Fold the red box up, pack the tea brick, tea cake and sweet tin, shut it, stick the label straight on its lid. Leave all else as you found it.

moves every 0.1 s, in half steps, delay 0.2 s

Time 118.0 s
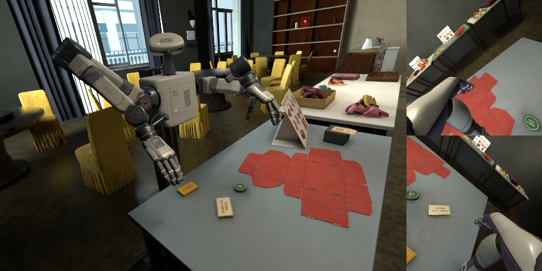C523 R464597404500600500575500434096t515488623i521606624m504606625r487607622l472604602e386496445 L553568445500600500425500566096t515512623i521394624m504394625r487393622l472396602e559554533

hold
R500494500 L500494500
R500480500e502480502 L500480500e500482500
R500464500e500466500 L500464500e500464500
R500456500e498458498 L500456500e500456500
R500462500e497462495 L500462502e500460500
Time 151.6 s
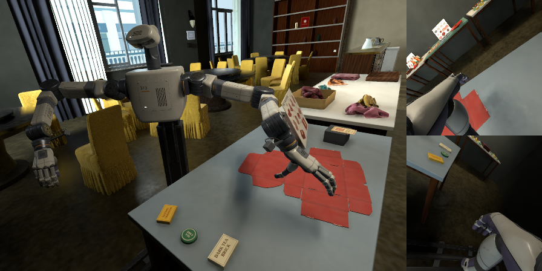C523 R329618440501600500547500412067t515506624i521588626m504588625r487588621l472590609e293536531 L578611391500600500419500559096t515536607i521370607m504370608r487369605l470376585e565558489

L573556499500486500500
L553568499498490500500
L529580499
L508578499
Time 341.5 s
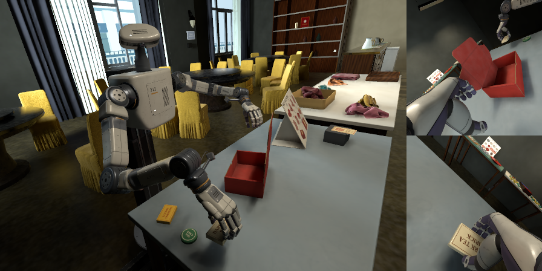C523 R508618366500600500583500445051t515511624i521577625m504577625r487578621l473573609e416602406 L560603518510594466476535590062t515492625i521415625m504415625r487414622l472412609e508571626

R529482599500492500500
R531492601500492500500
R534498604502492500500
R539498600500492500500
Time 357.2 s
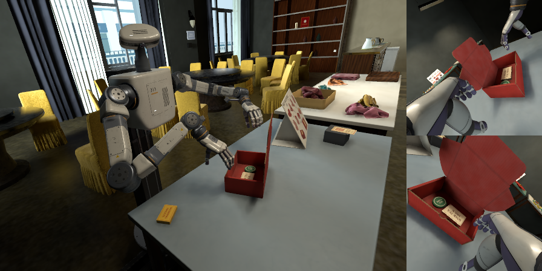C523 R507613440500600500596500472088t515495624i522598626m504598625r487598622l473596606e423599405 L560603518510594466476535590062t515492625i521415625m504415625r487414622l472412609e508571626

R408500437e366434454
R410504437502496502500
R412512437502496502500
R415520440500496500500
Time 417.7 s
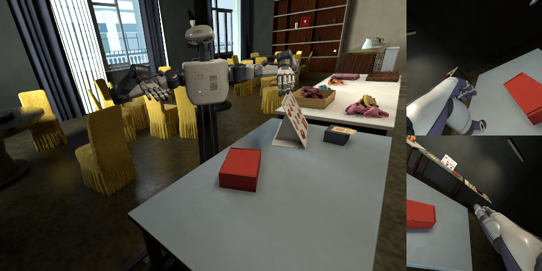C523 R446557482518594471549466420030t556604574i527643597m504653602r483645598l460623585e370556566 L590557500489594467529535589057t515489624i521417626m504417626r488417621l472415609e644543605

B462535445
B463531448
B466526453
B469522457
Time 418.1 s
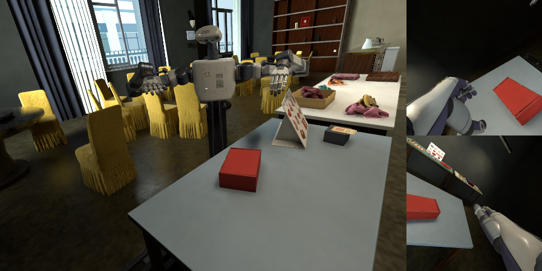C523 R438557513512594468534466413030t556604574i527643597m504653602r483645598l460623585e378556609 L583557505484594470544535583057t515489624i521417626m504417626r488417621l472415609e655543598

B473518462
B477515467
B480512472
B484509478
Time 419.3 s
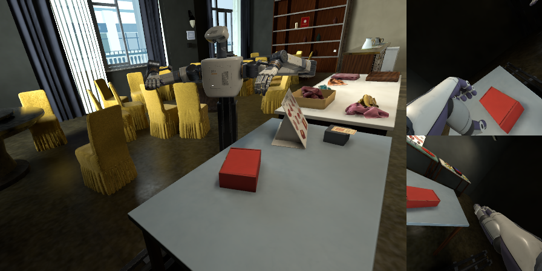C523 R430557553505594466515466407030t556604574i527643597m504653602r483645598l460623585e392556659 L570557514478594474561535572057t515489624i521417626m504417626r488417621l472415609e661543590

Li500499500
Lt500504501i499494501m500509496r500504500
Lt500512501i497486501m500524485r500518492l502513500
Lt500518500i495482499m502537463r501539472l505533490
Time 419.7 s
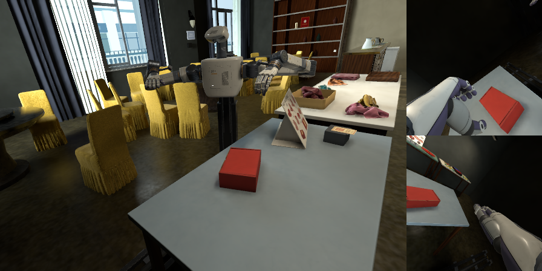C523 R430557553505594466515466407030t556604574i527643597m504653602r483645598l460623585e392556659 L570557514478594473561535572057t515489624i521417626m504417626r488417621l472415609e661543590

Lt500518498i495485497m502528458r502538457l507545466
Lm502514470r502522458l504531454
Lr500506474
Lm500501494r500500488l500500483
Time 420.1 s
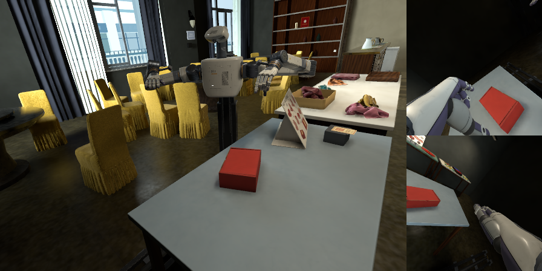C523 R430557553505594466515466407030t556604574i527643597m504653602r483645598l460623585e392556659 L570557514478594474561535572066t515507624i516398625m506454590r489455594l477450597e661543590

Li500499500r500499496
L517502497502496500500t500486501i500509501m500499497r501499498l500499497
L556506492508484499500t500484501i500511501
L590510486514472501500t500486501i500515501r500500499
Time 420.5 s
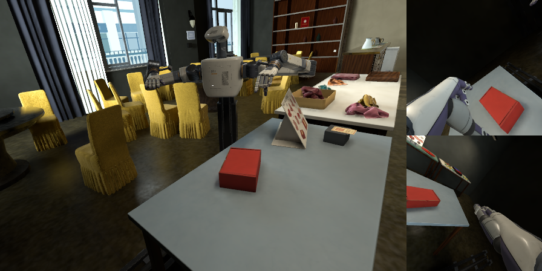C523 R430557553505594466515466407030t556604574i527643597m504653602r483645598l460623585e392556659 L570557514478594473561535572071t515512623i515395624m506457576r489460567l478461561e661543590

L604512484518468501500t500488500i500513500l501500500
L604514484518468501500t500486500i500513500
L604514484516468501500t500494500i500507500
L604514484516468501500t501491499i501508500m500500499r500500499l500500499
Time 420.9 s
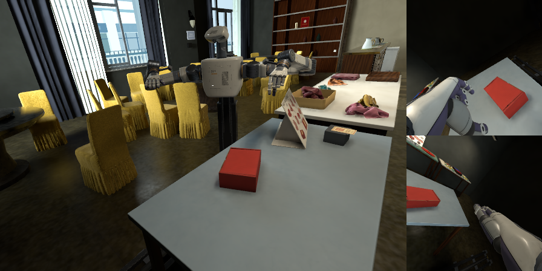C523 R430557553505594466515466407030t556604574i527643597m504653602r483645598l460623585e392556659 L586559512481596479547528584046t515495625i515412625m506456575r490460566l478461560e664542598

L604514486516470499500t500501500i500502500r501500500l500501500
L606516489518468499500t500498500i500503500r501500500l500501500
L605518492518468501500t501489499i501513498m500500499r500500499l500500499
L602520496516468501500t500499500i500501500m500500501r499500500l500499500
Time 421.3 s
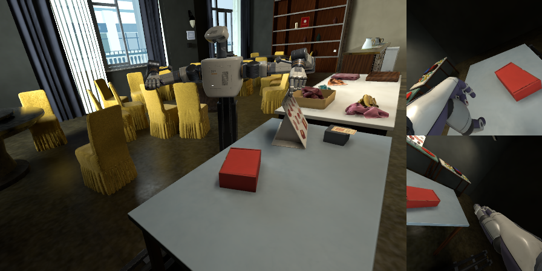C523 R430557553505594466515466407030t556604574i527643597m504653602r483645598l460623585e392556659 L606562509484598486529519594031t515485624i516421625m506456574r490460566l479461559e667540605

L601524502516470499500t500501500
L603526506516468499500i499494501
L602528508516468499500
L601530512516470499500e504502513
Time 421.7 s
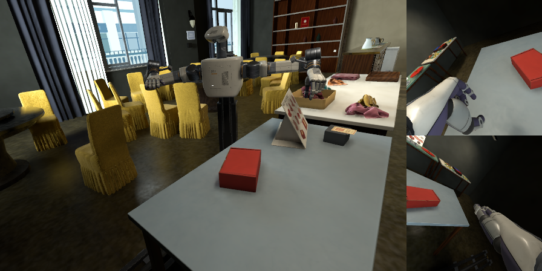C523 R430557553505594466515466407030t556604574i527643597m504653602r483645598l460623585e392556659 L631566508485599496503505600026t515482624i516425625m506456574r490460566l478461559e668539610

L598534518516470501500
L598534520516470501500
L597536524516470499500
L595538525516472499500
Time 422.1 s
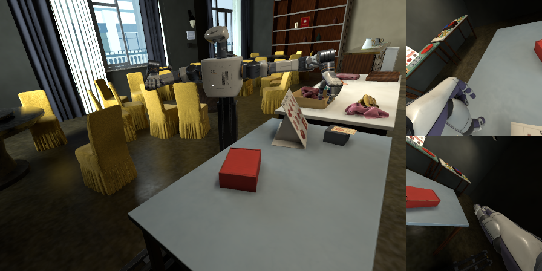C523 R430557553505594466515466407030t556604574i527643597m504653602r483645598l460623585e392556659 L653573511485599505480492598029t515483624i515423625m506456575r490460566l478461560e669539614

L597540526516470499500
L597538526516470501500
L597538526514470501500
L595538525516472499500
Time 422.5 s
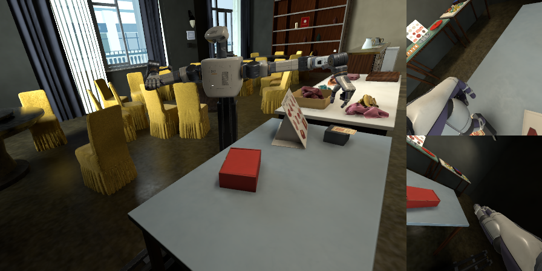C523 R430557553505594466515466407030t556604574i527643597m504653602r483645598l460623585e392556659 L674581517482598513460481589029t515483624i515423625m506456575r490460566l478461560e669538615

L595538525516472499500
L589544522514472499500
L576558520513476498500
L553572512508484499500
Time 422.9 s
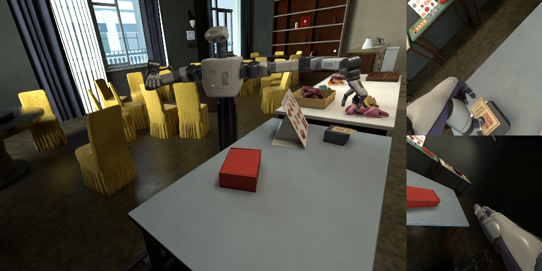C523 R430557553505594466515466407030t556604574i527643597m504653602r483645598l460623585e392556659 L694589523478595520442470576029t515483624i515423625m506456575r490460566l478461560e668539611

L526580505504492499500
L510572502
L500540500
hold
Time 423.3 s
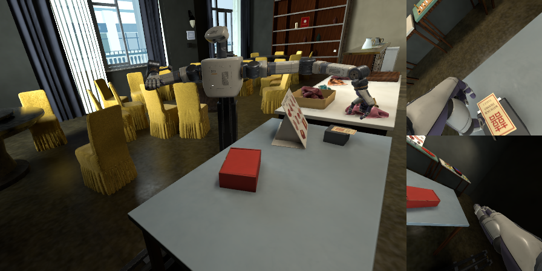C523 R430557553505594466515466407030t556604574i527643597m504653602r483645598l460623585e392556659 L706603526475594524433465566029t515483624i515423625m506456575r490460566l478461560e667541605

L500500502
hold
L500510498
L501538494500502500500
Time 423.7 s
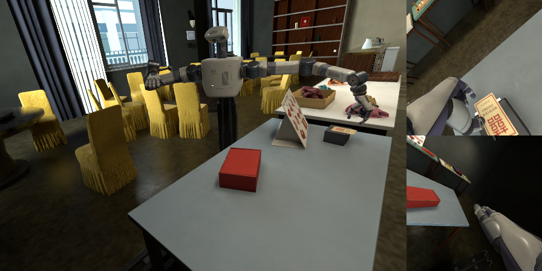C523 R430557553505594466515466407030t556604574i527643597m504653602r483645598l460623585e392556659 L706609526475594524433466566029t515483624i515423625m506456575r490460566l478461560e667542605

L501560494500504500500
L503560494
L503550496
L500544498
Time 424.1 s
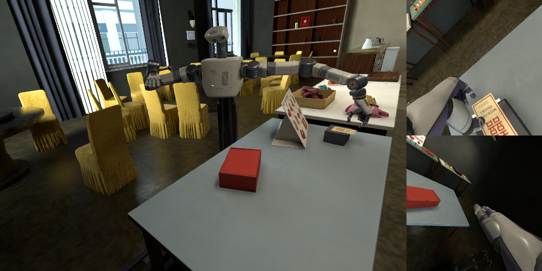C523 R430557553505594466515466407030t556604574i527643597m504653602r483645598l460623585e392556659 L706616525476594524434466567029t515484624i515423625m506456575r490460566l478461560e666544602

L497534504
L490518510
L485504516
L483496517
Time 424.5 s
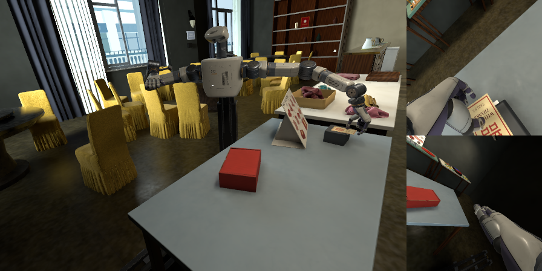C523 R430557553505594466515466407030t556604574i527643597m504653602r483645598l460623585e392556659 L706625525476594524434466567029t515484624i515423625m506456575r490460566l478461560e665546599

L485492516
L488488512
L492484509
L495480503
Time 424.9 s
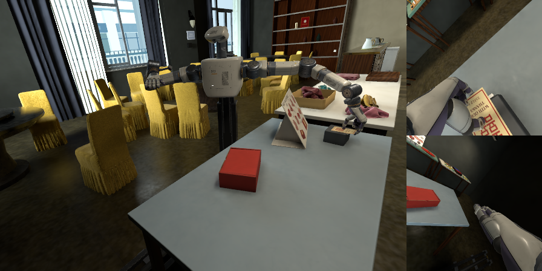C523 R430557553505594466515466407030t556604574i527643597m504653602r483645598l460623585e392556659 L703625529476594524434466567029t515484624i515423625m506456575r490460566l478461560e666543604

L495478503
L495480505
L495484507
hold
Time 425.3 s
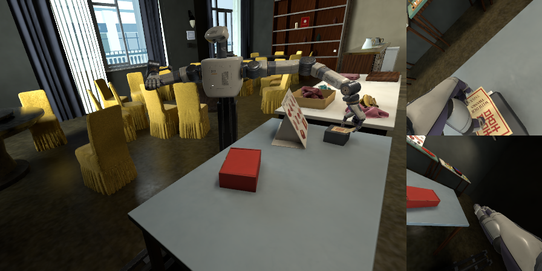C523 R430557553505594466515466407030t556604574i527643597m504653602r483645598l460623585e392556659 L702621530476594524434466567029t515484624i515423625m506456575r490460566l478461560e667541607

hold
hold
hold
hold
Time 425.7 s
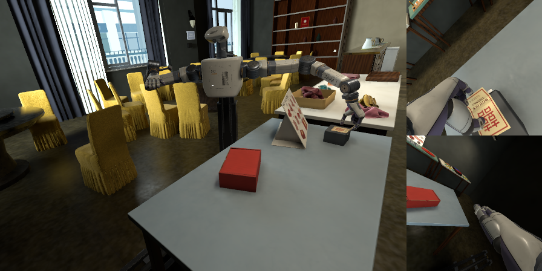C523 R430557553505594466515466407030t556604574i527643597m504653602r483645598l460623585e392556659 L701619531476594524434466567029t515484624i515423625m506456575r490460566l478461560e668539609

L500498498
hold
hold
hold
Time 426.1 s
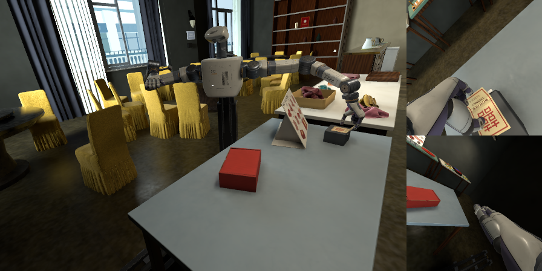C523 R430557553505594466515466407030t556604574i527643597m504653602r483645598l460623585e392556659 L701619531476594524434466567029t515484624i515423625m506456575r490460566l478461560e668540609

Lt500495500i500505500
L500498500
Lt500495500i500505500
L500498500t500496500i500505500
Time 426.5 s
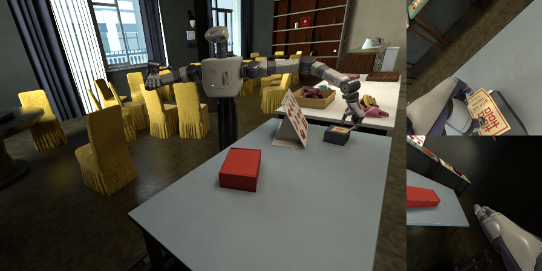C523 R430557553505594466515466407030t556604574i527643597m504653602r483645598l460623585e392556659 L701619530476594524434466567028t515483624i515424625m506456575r490460566l478461560e667540609

L502498500t500496500i500505500
L502498498i500505500
L502498498t500496500i500505500
L500498498t500496500i500505500
